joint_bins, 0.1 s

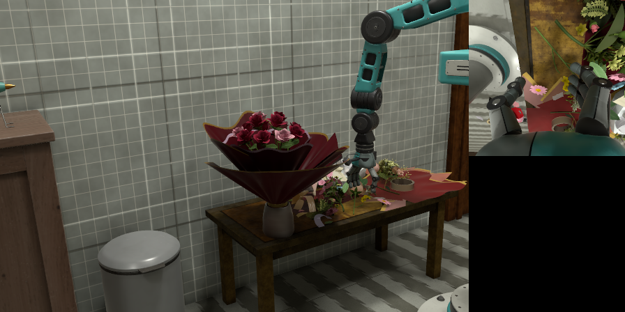R joints -25 99 80 0 1 19, 403 183 82, 0 1 -100, 99 11 0, 66, tips 0 -41 122, 19 40 123, 0 40 123, -19 40 123. Camera -715 1235 604, 86 -43 -25, -46 -89 -6

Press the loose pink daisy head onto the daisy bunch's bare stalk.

132 128 132 128 124 133 150 128 130 128 128 127 128 128 127 128 128 127 128
